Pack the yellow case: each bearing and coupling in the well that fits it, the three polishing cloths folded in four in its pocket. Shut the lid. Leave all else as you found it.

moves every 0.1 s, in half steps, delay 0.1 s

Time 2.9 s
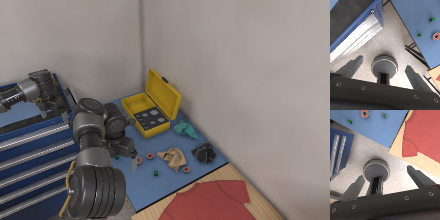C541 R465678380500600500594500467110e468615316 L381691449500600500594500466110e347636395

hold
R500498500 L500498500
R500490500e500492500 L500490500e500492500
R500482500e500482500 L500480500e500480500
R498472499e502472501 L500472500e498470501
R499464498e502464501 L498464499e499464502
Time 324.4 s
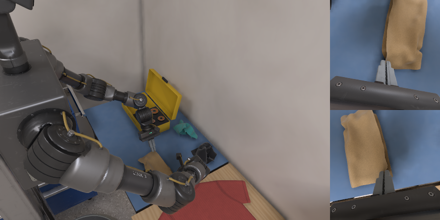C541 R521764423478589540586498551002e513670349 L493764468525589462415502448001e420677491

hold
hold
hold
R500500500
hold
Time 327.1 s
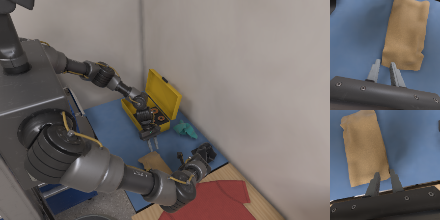C541 R523760423478589539586498551031e515668347 L493761470526589462418500442031e425661505

R487454503 L484460514487468509500
R477466508 L482472512483468510500
R473478513500500500505 L483480508481468509505
R469486516498500501500 L484488506481468509500
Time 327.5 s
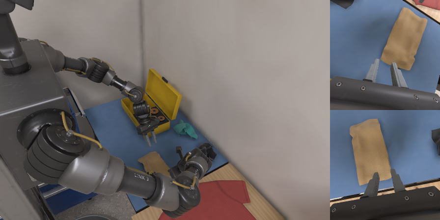C541 R519753424478589539586498551036e517667344 L490755472529587460432490428036e420661510

R467486516 L482490503481468509500
R464486517 L482490505481468509500
R465488515498498499504e500498508 L479490507481468509504
R466488518 L482488505481470509500
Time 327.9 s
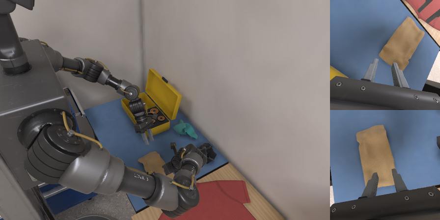C541 R513751428478590538586499551040e516668344 L487752473533583456451475416040e412663513

R468488518498500499503 L482490505481470509503
R466490518 L484492506481470509500
R466488518 L482494505483468510500
R466490518498500499500 L482494503481468509500
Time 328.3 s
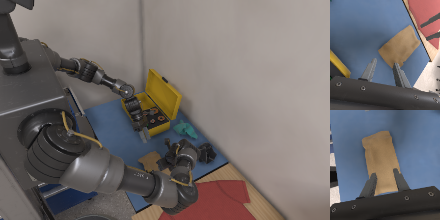C541 R506748431478590537586500551043e515668347 L483750475538580453472461412043e404665515

R466494518498500499503 L482496503481468509503e463506506
R463498521 L483498502478470511500
R463500523 L485500502476472510500
R462504525 L488504499475474510500
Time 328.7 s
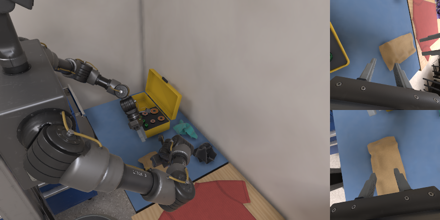C541 R498747436479591536586500551046e513670351 L479750475543575450497446416046e395667516

R462506527 L490504499475474510500
R462510527 L488504499475474510500
R461510529500500500503 L488506499475474510503
R463510527 L488506499475474508500
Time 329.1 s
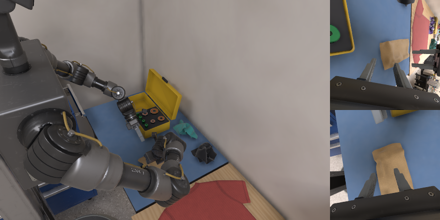C541 R490749441478591536586500551046e509672356 L477751475548569445516432429046e390670514

R463508527 L490508499475474508500
R463508527 L488510499475474510500
R464510525 L490508497476474510500
R469508523 L492506498479478507500
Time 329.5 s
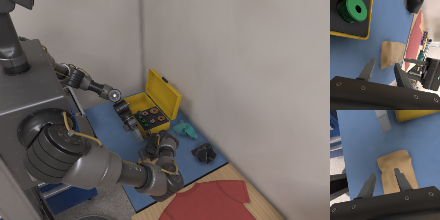C541 R483751446478591536586500552049e505674360 L475752475554563443530423444049e386673512

R472508519 L492504498482480505500
R477506514 L494504498486484506500
R483504510 L496504499488488505500
R492500508 L498502499
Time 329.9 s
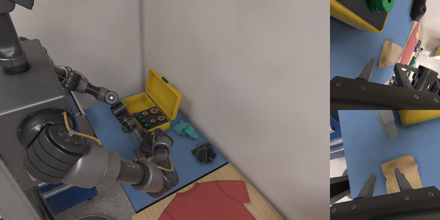C541 R478752450478591536586500552049e502675364 L474753474558559444541419458049e382676510

R497500503
hold
hold
R500510500495500496500
R498520499488500492500
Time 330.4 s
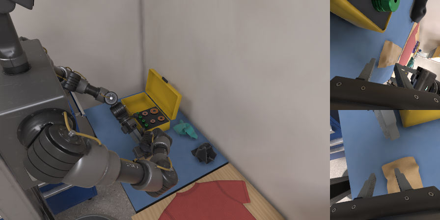C541 R477753450479591536586500551049e501676366 L473754474559558443542418460049e381677509

R498528501480500488500
R498532499478500488500
R498536499484500491500
R499538498
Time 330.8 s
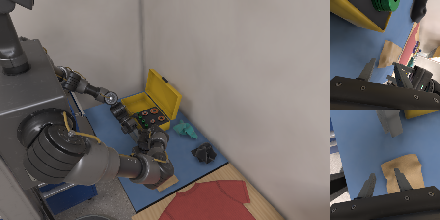C541 R477758450485595526586500551049e497674373 L473754474559558443542418460049e381677509

R499536498
R501530498501500498500
R500524500
R499520502500500500496
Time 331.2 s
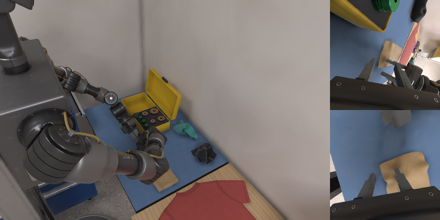C541 R477766450487597522586500552049e493675377 L473754474559558443542418460049e381677509

R501512502
R504504501500500500491
R506502502
R508502502500500500495
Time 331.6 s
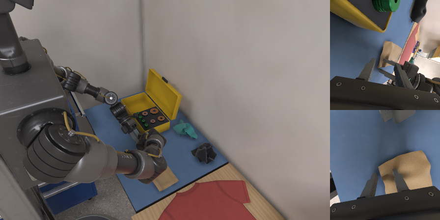C541 R477767451486596522586500552040e492676378 L473754474559558443542418460049e381677509

R508502502
R508502502498500499495
R508502502
R506502502500500500494
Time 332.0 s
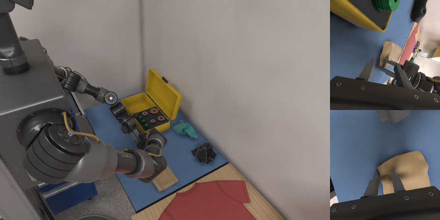C541 R478767451487597522586500552029e492675379 L473754474559558443542418460049e381677509

R505502504
R505502504500500500495
R507502504
R506502502500500500495
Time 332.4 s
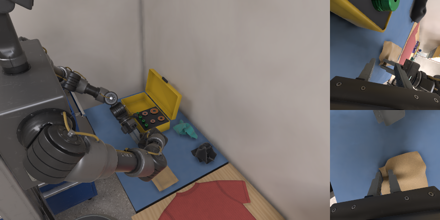C541 R479767452487597522586500552018e492674380 L473753474559558443542418460049e381677509

R508502502
R508502502500500500495
R507502504
R505502504500500500497
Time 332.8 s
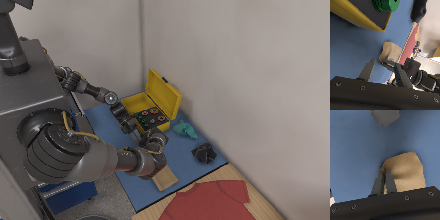C541 R480767453486597522585500552008e492674381 L473753474559558443542418460049e381677509

R507502504
R506502502500500500504
R506502502
hold
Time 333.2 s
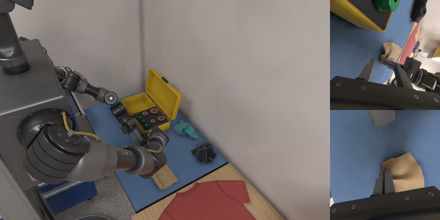C541 R481767453486596522585500552003e492673382 L473753474559558443542418460049e381677509

hold
R502502501500502500495
hold
hold
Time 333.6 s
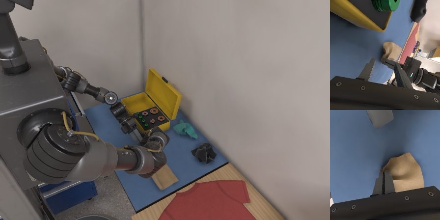C541 R481767453486596522586500551002e492673382 L473753474559558443542418460049e381677509

R504502501
hold
hold
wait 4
R499488498508500502500
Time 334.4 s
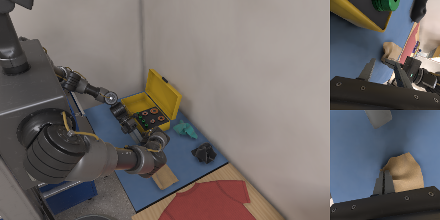C541 R482767453486596522586501551002e492673382 L473753474559558443542418460049e381677509

R497474495514500508500
R496462493522500512500
R494456492523500515500
R492458492523500515500e532508436
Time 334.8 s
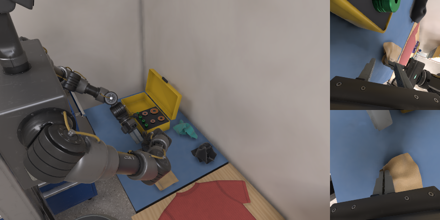C541 R481762453481593532586500551002e498676370 L473754474559558443542418460049e381677509

R493464494520500512500
R495472495516498509500
R497478497512500508500
R499488498
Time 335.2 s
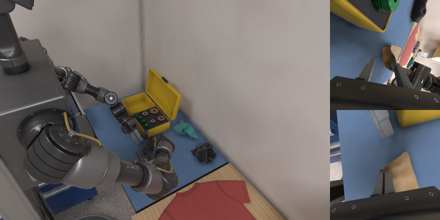C541 R480756451475587543586500552002e502676362 L473754474559558443542418460049e381677509

R498496499503500503500
hold
R500500500
hold
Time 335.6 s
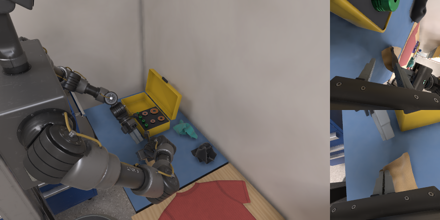C541 R480754451472585546586500552002e502677360 L473754474559558443542418460049e381677509

hold
R502488499495500496500
R505476497489500493500
R506466500484500489500
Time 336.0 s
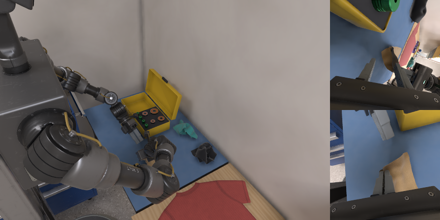C541 R480752451474586544586500552002e503676361 L473754474559558443542418460049e381677509

R505464497482500489500
R504464499484500491500
R505470497486500492500
R505476497489500495500
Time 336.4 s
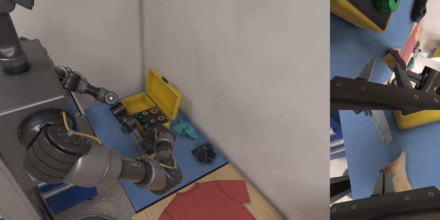C541 R481746451479591535586500551002e505672366 L473754474559558443542418460049e381677509

R502482499491500495500
R502490499
hold
hold
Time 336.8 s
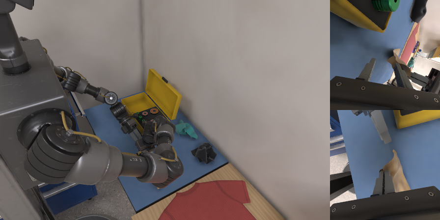C541 R482742450482594529586500551002e506669370 L473754474559558443542418460049e381677509

hold
hold
R501498502498508499500
R507496504496516501500
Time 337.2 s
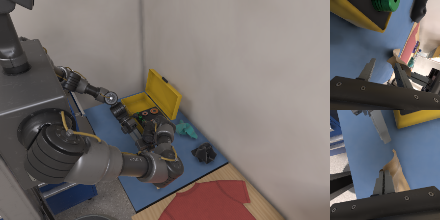C541 R482742450483594529587500550002e505669370 L473754474559558443542418460049e381677509

R511496505496522501500
R513496506496526501500
R513496506494528500500
R515496506493530502500
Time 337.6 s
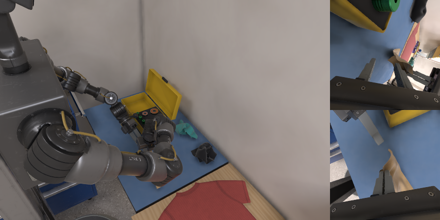C541 R484742451486595529593502536002e505669371 L473754474559558443542418460049e381677509

R514494508493530502500
R512496508494530500500
R513496506494528500500
R511496505494526500500
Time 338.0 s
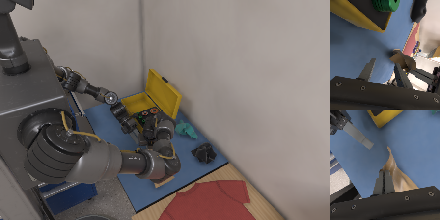C541 R487741453491596526599504516002e503669374 L473754474559558443542418460049e381677509

R512496503496524501500
R509496505496520501500
R508496502498516501500
R505496504498512501500
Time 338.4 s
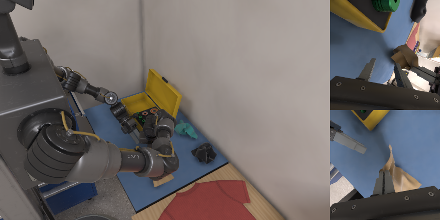C541 R489740454495597524600506499002e502668377 L473754474559558443542418460049e381677509

R504500501498508499500
R502500501
R500500500500500500500
hold
hold
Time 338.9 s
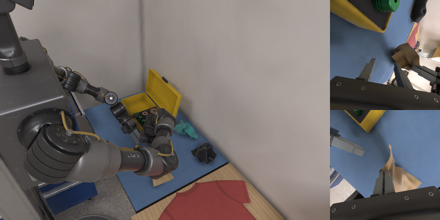C541 R490740454495597524600506496002e502668377 L473754474559558443542418460049e381677509

hold
L503498497491496504506
L507494491483490508513
L510492488476486510500
L512490487472484511514
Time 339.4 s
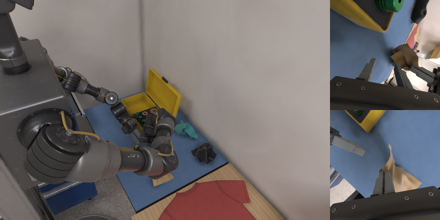C541 R490740454495597524600506496002e502668377 L474753474559556442545417466054e382677509

L514490487470484512500
L514490487470484512506
L514490487470484512500
L512492487470484512507
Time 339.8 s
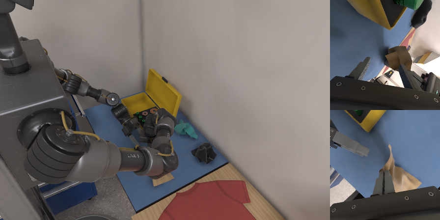C541 R490740454495597524600506496002e502668377 L477751471562549438554417489074e383680506

L511492489472484513500
L511490489472482513507
L512490487470482512500
L511492489470484512506
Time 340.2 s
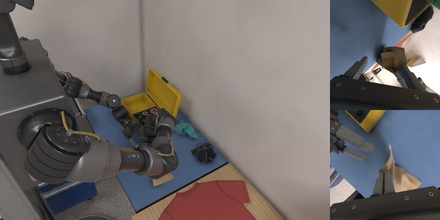C541 R490740454495597524600506496002e502668377 L479749469566540436562423516088e384683501

L513490489470484512500
L515490490472484511507
L513492489472482513500e496512484
L511492489472484511504
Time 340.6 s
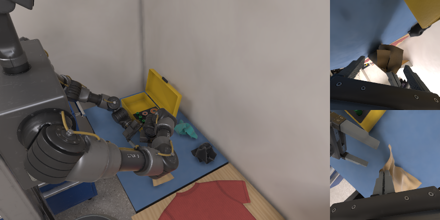C541 R490740454495597524600506496002e502668377 L482747466570532436565435539101e384686497

L511492491475486510500
L508492492479488509503
L508494494483490508500
L505496495488492505500
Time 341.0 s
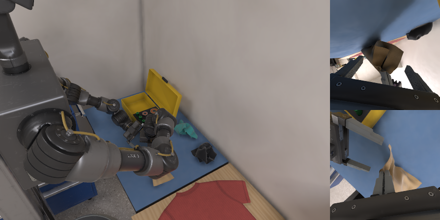C541 R490740454495597524600506496002e502668377 L484746465574527438565448555108e383688494

L503498497493496502500
hold
hold
L510502494
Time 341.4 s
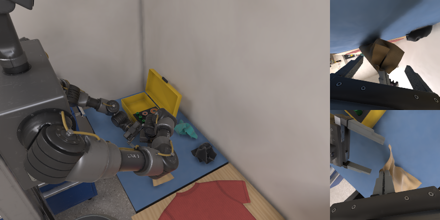C541 R490740454495597524600506496002e502668377 L485745464575525439564451559108e383688493

L518504486
L524506480
L525510478
L527510478
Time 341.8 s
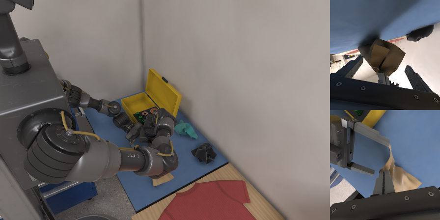C541 R490740454495597524600506496002e502668377 L489746461575525439564451559108e388689491

L525508478
L524506482
L519506484
L516506488
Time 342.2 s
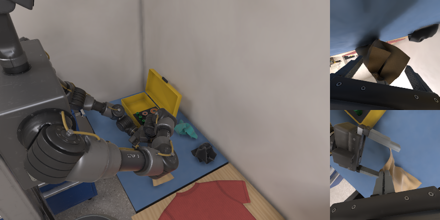C541 R490740454495597524600506496002e502668377 L494748457575525439564451559108e393690488

L511504491
L506502493
hold
L500500500
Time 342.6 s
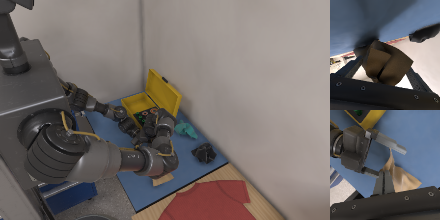C541 R490740454495597524600506496002e502668377 L496749456575525439564451559108e395690487

L500500500500500500487
hold
hold
hold
L500498500500500500487
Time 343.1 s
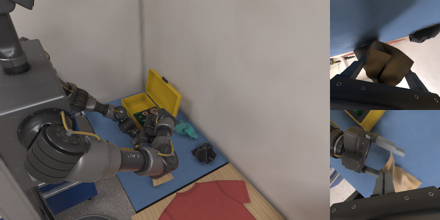C541 R490740454495597524600506496002e502668377 L496749456575525439564451559095e395690487

hold
hold
hold
hold
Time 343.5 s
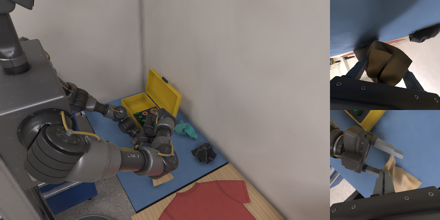C541 R490740454495597524600506496002e502668377 L496749456575525439564451559082e395690487

hold
hold
hold
hold
hold
hold
L500500500
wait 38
L500500500500500500490
L500500500500500500490
L500500500500500500490
hold
L500500500500500500495
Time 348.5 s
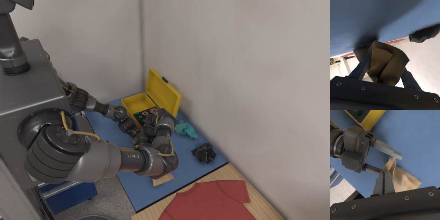C541 R490740454495597524600506496002e502668377 L496749456575525439564451559072e395690487

hold
hold
hold
L500500500500500500490
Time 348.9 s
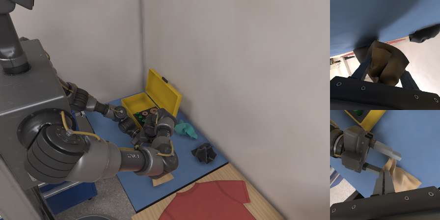C541 R490740454495597524600506496002e502668377 L496749456575525439564451559067e395690487

L500500500500500500490
L500500500500500500497
hold
hold
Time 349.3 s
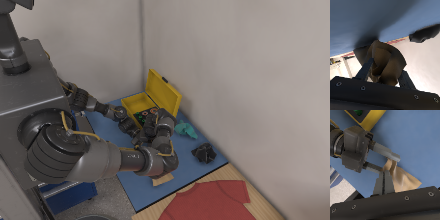C541 R490740454495597524600506496002e502668377 L496749456575525439564451559056e395690487

hold
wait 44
L499498498500500500490
L499498498500500500490
L500500500500500500490
